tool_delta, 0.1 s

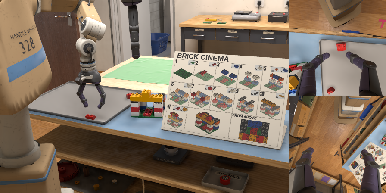R -33 184 825, 0 100 0, -6 0 100, 126, tips 0 -74 146, 0 74 147. L -234 526 1321, 0 100 0, -93 0 35, 43, tips 0 30 146, 0 -30 147. Base. Camera 594, -2 36 93, 100 5 0

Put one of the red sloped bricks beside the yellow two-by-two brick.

R500500500500500500500 L506513514500500489501t500500500i500501500 B500500500
